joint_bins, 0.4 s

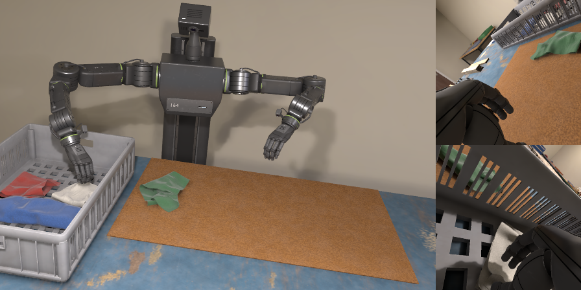R joints 98 67 -111 85 118 -45 -41, 555 -350 42, 0 0 -100, 70 71 0, 28, tips 13 19 105, 18 60 105, 3 59 106, -11 60 103, -23 62 92. L joints 112 77 -109 108 110 -48 -20, 507 290 148, 10 -10 -99, -70 70 -14, 40, tips 13 -13 104, 17 -65 105, 4 -66 105, -11 -66 102, -23 -67 91. Torso joints 620. Base. Camera 1892 -55 807, -90 10 -41, 6 99 10

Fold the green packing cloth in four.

129 128 128 128 128 127 128 90 128 128 128 128 128 128 128 128 128 128 128 128 128 128 128 128 128 128 128 128 128 128 128 128 128 128 128 128 128 128 128 128 128 128 128 128 128 128 128 128 128 128
